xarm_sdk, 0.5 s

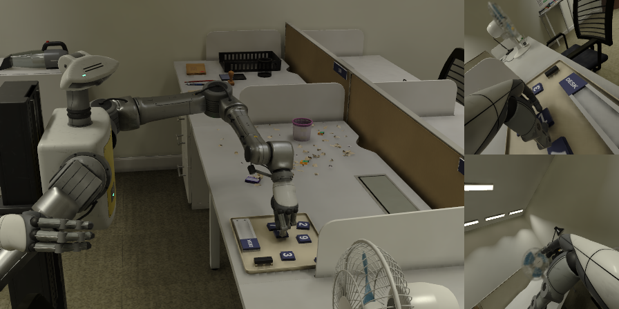R 110 -596 355, 95 26 -18, 31 -90 31, 104, tips 9 -10 133, 25 112 135, 7 113 135, -11 113 131. L 612 -94 24, -1 0 -100, -6 100 0, 13, tips 16 -30 123, 18 -72 124, 7 -47 70, -11 -45 63. Base. Camera 266 -1634 920, 12 92 -38, 99 -13 1
right.set_servo_cartesian([110.5, -596.3, 354.8, 120.1, -68.7, 77.0])
right.set_gripper_position(850)
right.move_thumb(8.8, -10.0, 133.1)
right.move_index(24.9, 112.3, 134.9)
right.move_middle(6.5, 112.7, 135.3)
right.move_ring(-11.4, 113.1, 131.3)
left.set_servo_cartesian([612.3, -93.9, 24.2, -179.8, -0.3, -176.8])
left.set_gripper_position(109)
left.move_thumb(16.2, -29.9, 122.6)
left.move_index(17.8, -71.9, 123.7)
left.move_middle(6.8, -47.1, 70.3)
left.move_ring(-10.6, -44.5, 62.7)
base.move(0.0, 0.0, 0.0)

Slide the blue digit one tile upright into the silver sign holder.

right.set_servo_cartesian([110.0, -596.3, 354.9, 120.0, -68.6, 77.0])
right.move_thumb(8.8, -9.9, 133.1)
right.move_index(24.9, 112.2, 134.9)
right.move_ring(-11.4, 113.0, 131.4)
left.set_servo_cartesian([548.6, -41.4, 46.6, -179.8, -1.0, -190.8])
left.set_gripper_position(0)
left.move_thumb(16.3, -35.9, 121.3)
left.move_index(18.7, -66.0, 121.6)
left.move_middle(6.8, -48.1, 69.5)
left.move_ring(-10.6, -45.0, 62.2)
base.move(-0.1, -0.1, 0.0)
